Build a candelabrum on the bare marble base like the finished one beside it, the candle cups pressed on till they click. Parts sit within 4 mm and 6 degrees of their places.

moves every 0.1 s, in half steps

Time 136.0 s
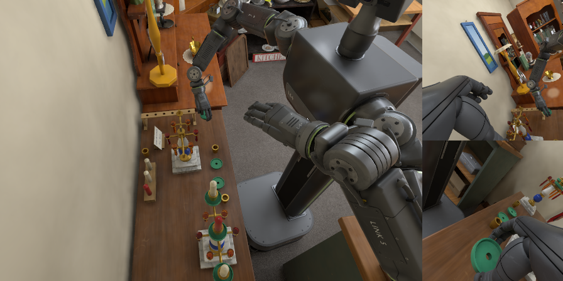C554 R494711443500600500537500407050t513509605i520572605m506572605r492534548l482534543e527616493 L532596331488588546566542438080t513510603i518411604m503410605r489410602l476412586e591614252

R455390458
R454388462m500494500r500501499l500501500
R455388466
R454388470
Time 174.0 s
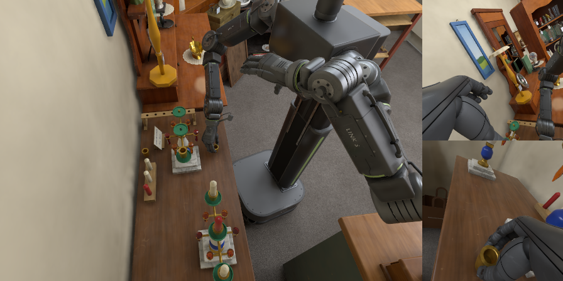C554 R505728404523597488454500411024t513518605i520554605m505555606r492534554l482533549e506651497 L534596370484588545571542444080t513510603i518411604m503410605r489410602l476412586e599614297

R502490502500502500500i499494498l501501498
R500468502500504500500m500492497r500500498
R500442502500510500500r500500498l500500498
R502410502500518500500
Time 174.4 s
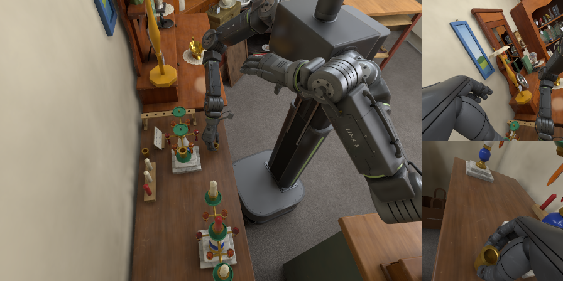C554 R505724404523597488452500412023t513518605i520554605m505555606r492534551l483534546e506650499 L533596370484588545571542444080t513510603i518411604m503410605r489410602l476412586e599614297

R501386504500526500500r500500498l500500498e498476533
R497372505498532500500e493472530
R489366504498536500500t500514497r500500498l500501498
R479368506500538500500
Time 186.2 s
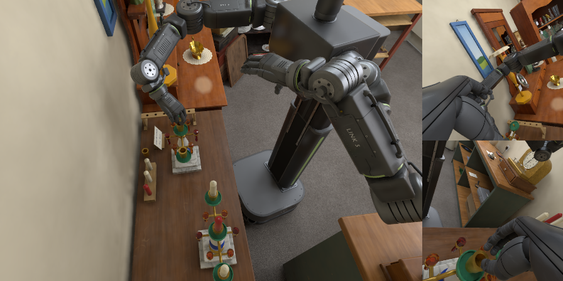C554 R471661392503600504579500439012t512528604i520552606m505554607r492534555l482533550e483604466 L534596370484588545571542444080t513510603i518411604m503410605r489410602l476412586e599613297

Rm500497499
hold
hold
Rt500497500i500503499m500503500 L496516501
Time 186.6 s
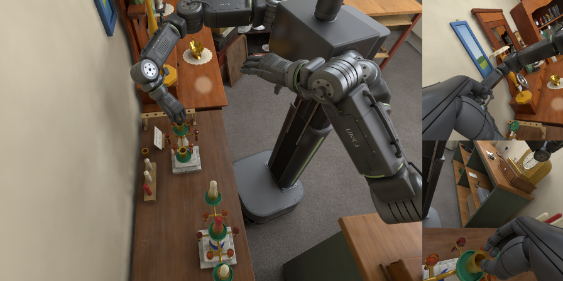C554 R471660392504600504579500439011t513528604i520551606m505551605r492534555l482533550e483604466 L533596370484588545571542444080t513510603i518411604m503410605r489410602l476412586e599613297

Rt500492500i500508499m500509500 L485534497
Rt500486500i500514500m500514500 L465560488
Rt500483500i500517500m500517500 L447578479
L432588472
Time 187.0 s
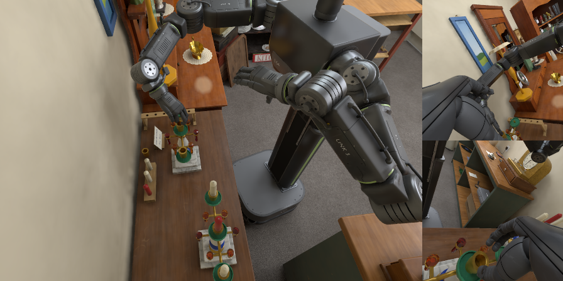C554 R471660392503600504579500439036t513515604i520564606m505564606r492534555l482533550e483604466 L528605368484588546571542444080t513510603i518411604m503410605r489410602l476412586e600618297

L425586471500500500500
L432574474
L445560480
L465540488
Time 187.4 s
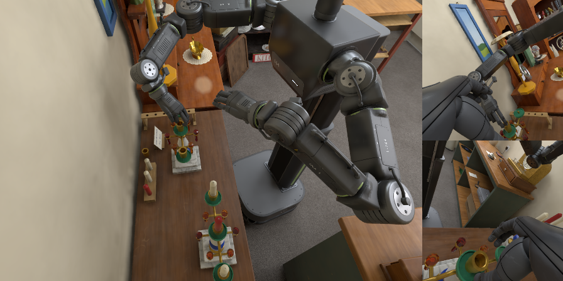C554 R471660392504600504579500439050t512508604i520571605m505571605r492534555l482533550e483604466 L516618363484587546571542444080t513510603i518411604m503410605r489410602l476412586e596626299

R502494502 L480524494
R504476499500506500500
R509452492502512498500
R523428471501522496500
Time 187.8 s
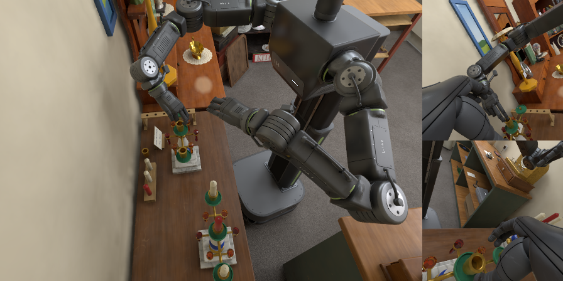C554 R471657391504600504578500437050t512508604i520571605m505571605r492534555l482533550e483603467 L513622362484587546571542444080t513510603i518411604m503410605r489410602l476412586e595628300

R538410452503528495500e503454485
R548400440503530495500e505444475
R549392438503528495500e511436471
R547386446501524494500e511440471
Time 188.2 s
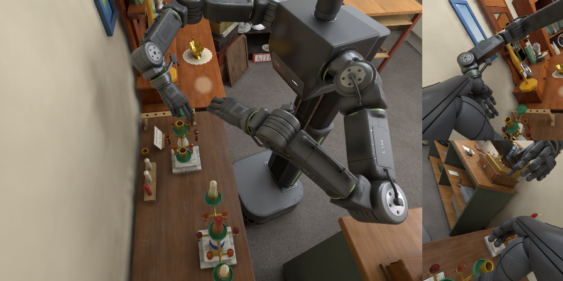C554 R478640381508600505566499424050t512508604i520571605m505571605r492534555l482533550e484593464 L513622362484588546571542444080t513510603i518411604m503410605r489410602l476412586e595628300

R545382457501522494500e514438477
R543378467499520496500e517434484
R545378479499520496500
R552378494499520496500
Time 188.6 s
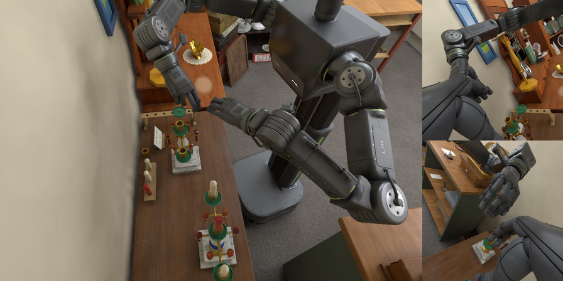C554 R486619374511599505555498417050t512508604i520571605m505571605r492534555l482533550e486581461 L513622362484588546571542444080t513510603i518411604m503410605r489410602l476412586e595628300

R561384509501522496500
R572400535501524494500e520436551
R581422560501526494500e521440577
R583450586501526494500e522454604
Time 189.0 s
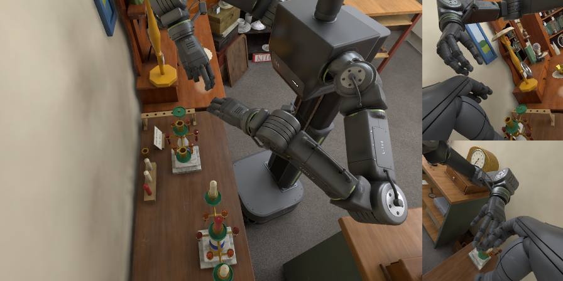C554 R498600378514599503542497409050t513508604i520571605m505571605r492534555l482533550e490570469 L513622361484587546571542444080t513510603i518411604m503410605r489410602l476412586e595628300

R583472602501526494500e525470619
R569488617500528492500e529488631
R554494624499530492500e534502638
R529496633498532490500e542520645
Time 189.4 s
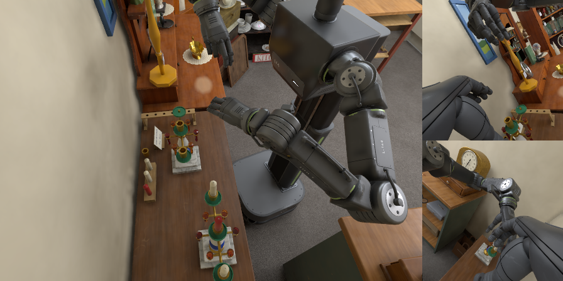C554 R511597396518598500526495403050t513508604i520571605m505571605r492534555l482533550e496566492 L513622362484587546571542444080t513510603i518411604m503410605r489410602l476412586e595628300

R509498635498534490500e548536646
R490510630498538490500e553554639
R479522616498540490500e554564622
R480530587499538492500 L500500502
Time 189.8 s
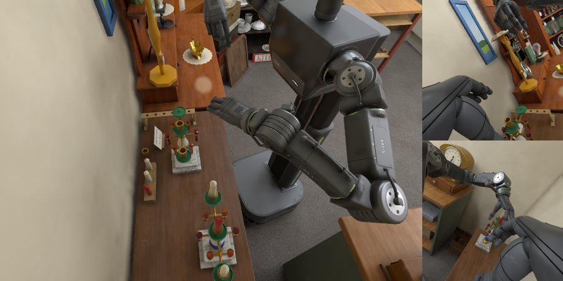C554 R511598418523597493503492400050t513508604i520571605m505571605r492534555l482533550e505574517 L513622362484588546571542444080t513510603i518411604m503410605r489410602l476412586e595628300

R485528558499532492500
R491518530499522496500
R496508513500512498500
hold
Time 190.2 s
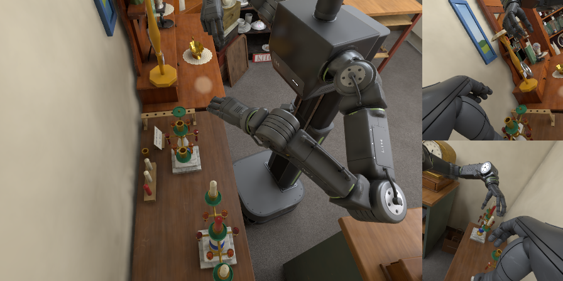C554 R509601426524596488487491401050t513508604i520571605m505571605r492534555l482533550e511580525 L513622362484588546571542444080t513510603i518411604m503410605r489410602l476412586e595628300

hold
hold
R502500502
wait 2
R504502499
hold
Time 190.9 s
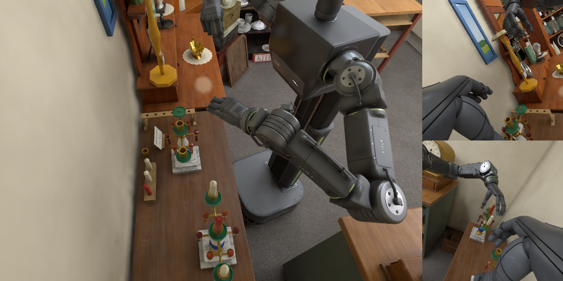C554 R509601426524596488486491401050t513508604i520571605m505571605r492534555l482533550e511580525 L513622362484588546571542444080t513510603i518411604m503410605r489410602l476412586e595628300

hold
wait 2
R502504502 L502504502
R502514502e500514500 L502514502e502514500
R502526502e500528500 L502528502e500528500
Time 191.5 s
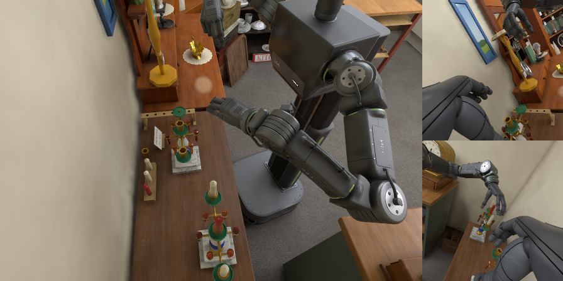C554 R509603426524596488486491401050t513508604i520571605m505571605r492534555l482533550e511581525 L513623362484588546571542444080t513510603i518411604m503410605r489410602l476412586e595629300

R502540502e500540500 L502540502e500540500
R502550502e500546500 L502550500e502546500
R502556502e500550500 L502556500e504550501
R502552502e500550500 L502552502e502550500
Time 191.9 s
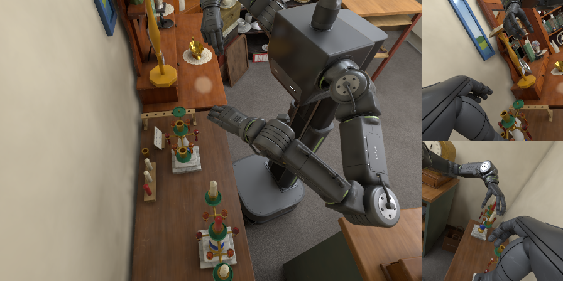C554 R509611426524596488486491401050t513508604i520571605m505571605r492534555l482533550e511589526 L513631362484588546571542444080t513510603i518411604m503410605r489410602l476412586e595636300

R502548500e500550498 L502548502e500550500
R502550500e500552498 L502550502e500552500
R502552500e498552498 L502552502e500554500
R502550502e500550500 L502550502e498552500
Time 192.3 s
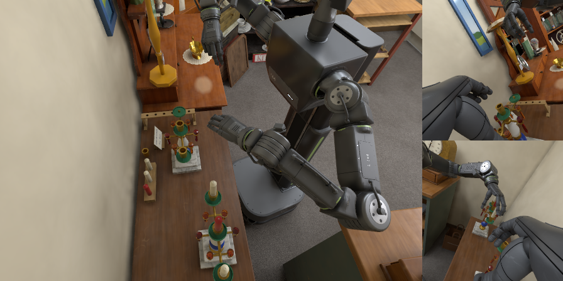C554 R509621426524596488486491401050t513508604i520571605m505571605r492534555l482533550e511598526 L513641362484588546571542444080t513510603i518411604m503410605r489410602l476412586e596645300

R502548502e500550500 L502548502e498552500
R502550502e500552500 L502550502e498552500
R502552502e498554498 L502550500e500554500
R502550502e500550498 L502548500e498552500
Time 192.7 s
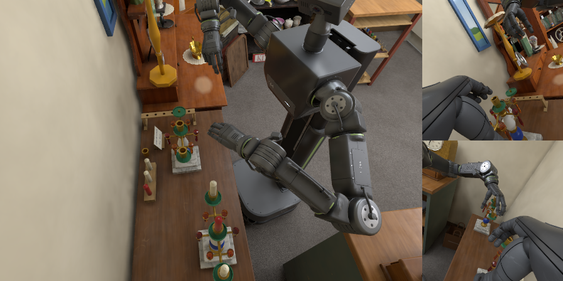C554 R509630426524596488486491401050t513508604i520571605m505571605r492534555l482533550e511607526 L513650362484588546571542444080t513510603i518411604m503410605r489410602l476412586e596654300

R502548502e500550500 L502548500e498552500
R502548502e500550498 L502548502e498552500
R502550502e498552498 L502550502e500552500
R502548500e498550498 L502548502e500550500
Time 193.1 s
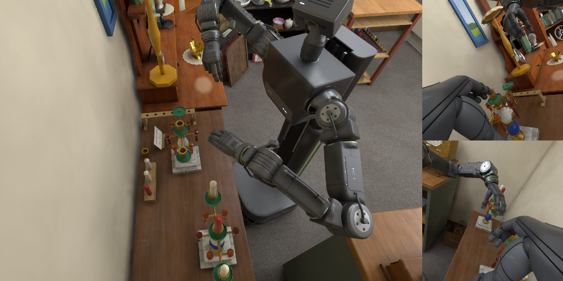C554 R509639426524596488486491401050t513508604i520571605m505571605r492534555l482533550e511616526 L513659362484588546571542444080t513510603i518411604m503410605r489410602l476412586e596663300

R502548500e500548498 L502548502e500550500
R502548500e500548498 L502548502e498552500
R502550502e500550500 L502550500e498552500
R502546502e500550500 L502546500e498550500
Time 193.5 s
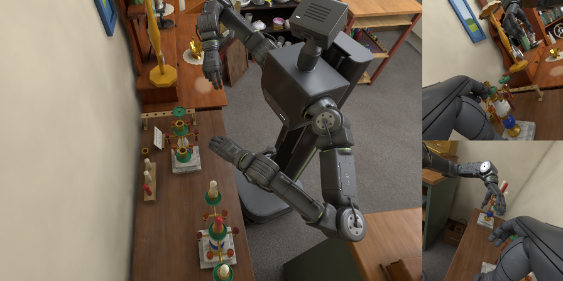C554 R509648426524596488486491401050t513508604i520571605m505571605r492534555l482533550e511625526 L513667362484588546571542444080t513510603i518411604m503410605r489410602l476412586e595672300

R502538502e500546498 L502538502e494548499
R502526502e500534498 L502526502e494536499
hold
hold
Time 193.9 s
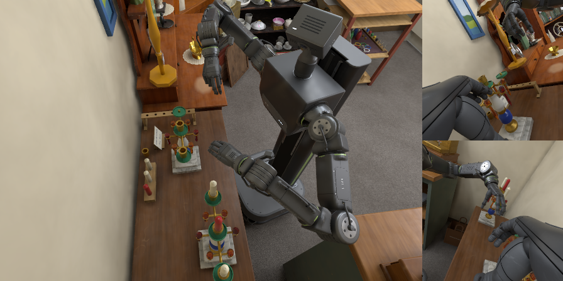C554 R509653426524596488486491401050t513508604i520571605m505571605r492534555l482533550e511632525 L513673362484588546571542444080t513510603i518411604m503410605r489410602l476412586e595679300

hold
R488500488498502502500t500498500i500502500m500502500
R467498476495504505500
R434500462489504508500
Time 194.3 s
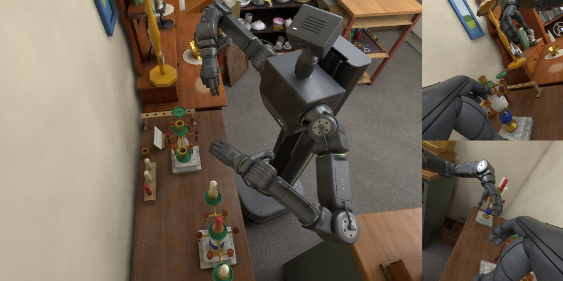C554 R507653424523596487485490402053t513507604i520572605m505572605r492534555l482533550e510631524 L513673362484588546571542444080t513510603i518411604m503410605r489410602l476412586e595679300

R408504454488502510500
R388514456486502513500e466498462
R382524459488502514500
R381536464488504514500
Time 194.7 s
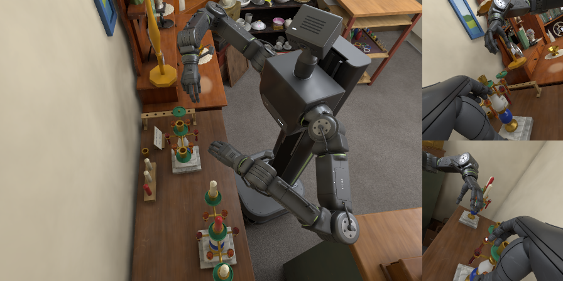C554 R485655415516596479485481403054t512506604i520572605m505573605r492534555l482533550e504630518 L513673362484588546571542444080t513510603i518411604m503410605r489410602l476412586e595679300

R381546466490504512500
R384556469490504512500
R387564473492504512500e463528456
R389570474492504512500e465530456
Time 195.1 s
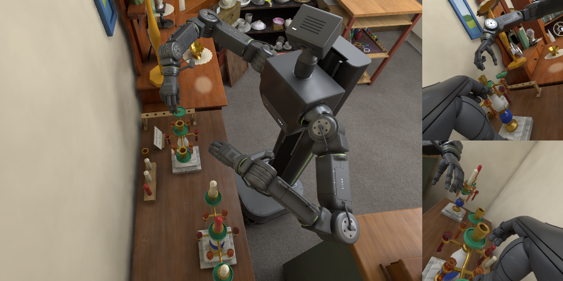C554 R467664410510596474485476404054t512506604i520572605m505573605r492534555l482533550e497635510 L513673362484588546571542444080t513510603i518411604m503410605r489410602l476412586e595679300

R394576475492504512500e464536452
R398582479492504512500e464544450
R403588480494506509500
R407594481496506509500
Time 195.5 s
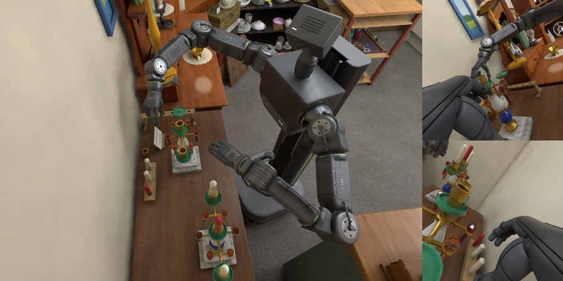C554 R446680406504595470485471406054t512506604i520572605m505573605r492534555l482533550e490642502 L513673362484588545571542444080t513510603i518411604m503410605r489410602l476412586e595679300

R413598482496508511500
R419606483496508511500
R428610485498510511500
R436616486500512510500e483566442
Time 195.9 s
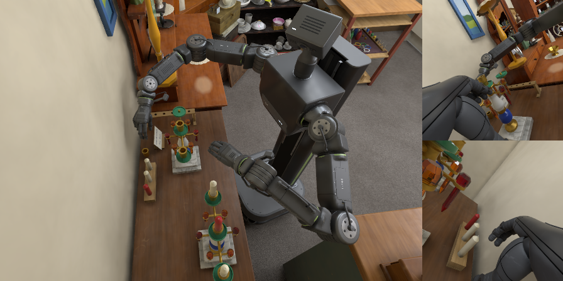C554 R431699402497595468482468407054t513506604i520572605m505573605r492534555l482533550e486654493 L513673362484588545571542444080t513510603i518411604m503410605r489410602l476412586e595679300

R446616486502514510500e490558445
R459606489507516505500
R474586493511518502500
R487556496510516500500
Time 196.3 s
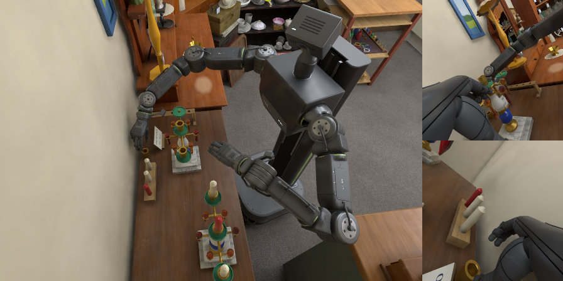C554 R424715401493596472475471408054t512506604i520572605m505573605r492534555l482533550e484662484 L513673362484588546571542444080t513510603i518411604m503410605r489410602l476412586e595679300

R498530498506510499500
R500512500504506499500
hold
hold
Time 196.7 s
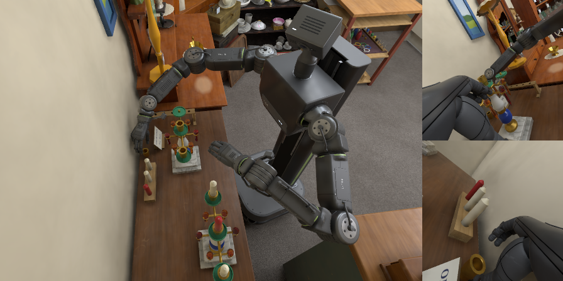C554 R424720401492597476470474408054t513506604i520572605m505573605r492534555l482533550e484663482 L513673362484588546571542444080t513510603i518411604m503410605r489410602l476412586e595679300

hold
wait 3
R502496502
hold
hold
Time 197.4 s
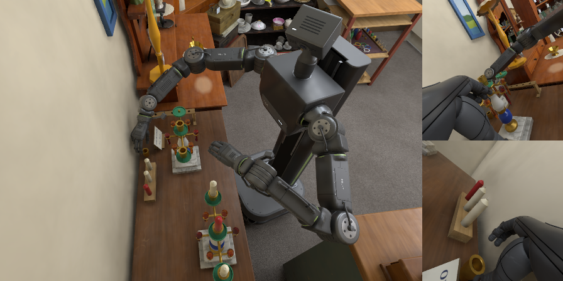C554 R424719401492597476470474408054t513506604i520572605m505573605r492534555l482533550e484663482 L513673362484588546571542444080t513510603i518411604m503410605r489410602l476412586e595679300

hold
R502514502t500504500i500496500m500497500
R502530500498498500500t500506500i500494500m500495500
R504542499m500495500
R502542500t500505500i500495500m500495500
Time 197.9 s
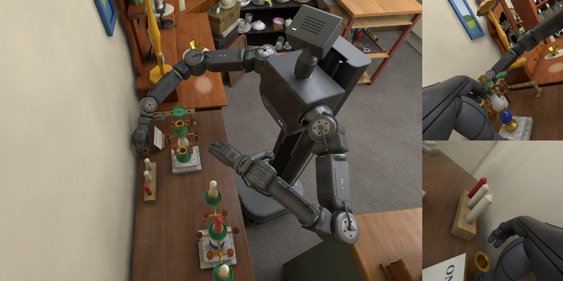C554 R424724400493597475471474408045t513511604i520567605m505569605r492534555l482533550e484666481 L513673362484588546571542444080t513510603i518411604m503410605r489410602l476412586e595679300

R502532502t500504500i500495500m500495500
R502522502t500504500i500495500m500495500
Rt500504500i500495500m500495500
R502504502t500504500i500495500m500495500
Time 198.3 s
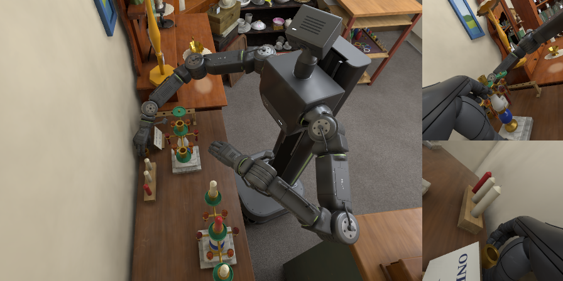C554 R424728400493596475471474408036t513515604i520562605m505563605r492534555l482533550e485669480 L513673362484588546571542444080t513510603i518411604m503410605r489410602l476412586e595679300

Rt500504500i500495500m500495500
Rt500504500i500495500m500495500
Rt500504500i500495500m500494500
Rt500502500i500499500m500499500
Rt500506498i499498499m500498498r500500499l501500499
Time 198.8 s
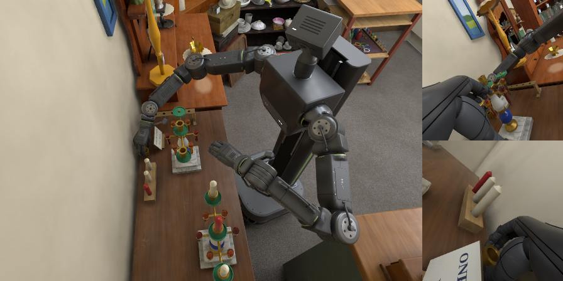C554 R424729400492596475471474408027t513518605i520557606m505557606r492534555l482533550e485670480 L513673362484588546571542444080t513510603i518411604m503410605r489410602l476412586e595679300

Rt501512498i499496499m500496498r500500497l501500498
R502496500t501512498m500495498
R502490502t501512498i499494499m500493498l501500498
R503472504499498504500i499493498r500500498l500500498
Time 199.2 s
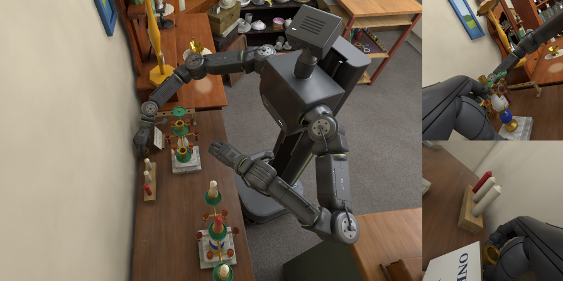C554 R424728400492596475471474408025t513520605i520557605m506558605r492534553l483533548e485669480 L513673362484588546571542444080t513510603i518411604m503410605r489410602l476412586e595679300

R506450509499498506500r500500498e498466523
R511422524498498509500t501512497r500500498l500500498e498448545
R518402539500498510500e504430562
R525390548500498508500r500500498l500501498e510424571
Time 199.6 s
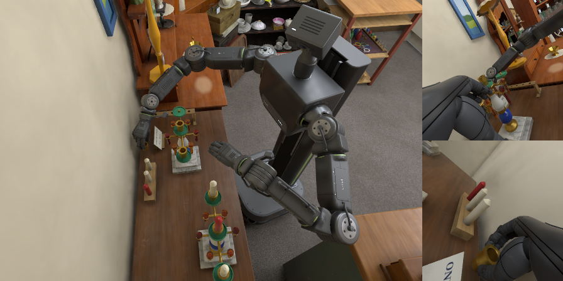C554 R425717404488596474474472408024t513519605i520556605m506557605r492534550l482533546e485661488 L513673362484588546571542444080t513510603i518411604m503410605r489410602l476412586e595679300

R533386547
R543386543502500500500
R552388537504500497500r499501498l500501499
R561392533
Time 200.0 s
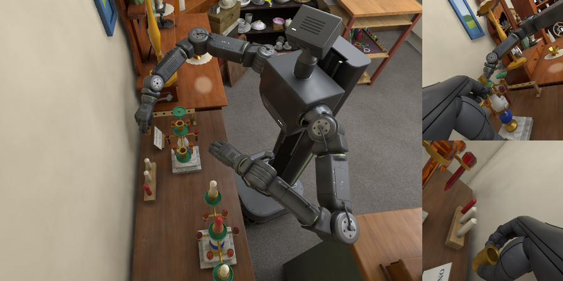C554 R432697411486596475474472407024t513519605i520556605m506557605r492534549l482534544e489647500 L513673362484588546571542444080t513510603i518411604m503410605r489410602l476412586e595679300

R569396532504498497500e534434553
R575400533504498497500
R579404532503498495500
R585408531501496494500
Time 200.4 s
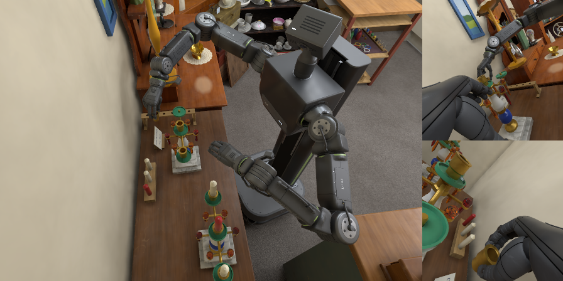C554 R444680416487596477475474407024t513519605i520556605m506557605r491535548l482535543e496637510 L513673362484588546571542444080t513510603i518411604m503410605r489410602l476412586e595679300

R589416528500496492500
R582436523499496492500
R570458515499498492500e528488531
R549482509
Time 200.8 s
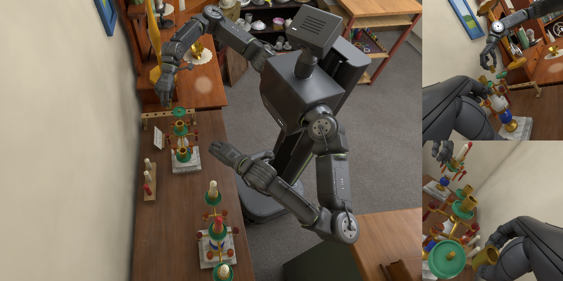C554 R458668420492597476475474407024t513519605i520556605m506557605r491535548l482535543e503634518 L513673362484588546571542444080t513510603i518411604m503410605r489410602l476412586e595679300

R531498502499498496500
hold
hold
R502498502500500498500t500513497i500495499r500501499l500501499
